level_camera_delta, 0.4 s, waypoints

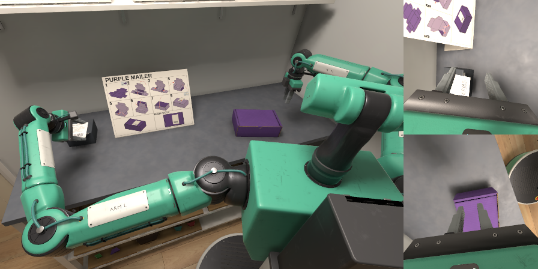R 458 560 906, 0 100 0, 2 0 -100, 28. L -471 585 644, 21 75 62, 14 61 -78, 62. Base. Camera 747, 3 67 74, 100 -4 0

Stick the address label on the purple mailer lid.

R500500500 L401532502521498495500 B500500500
